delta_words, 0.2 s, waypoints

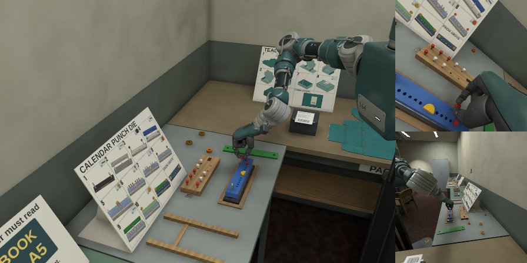R 160 731 1122, -1 100 -1, -93 0 36, 0, tips 15 36 124, 16 57 125, 6 45 63, -10 43 56, -22 42 51. Base. Camera 1632, 0 49 87, 100 0 0

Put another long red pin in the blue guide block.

R right 17 down 6 near 1 tipaway 0 close 1t501510496i502489496m500500500r500500500l501499501 B500500500
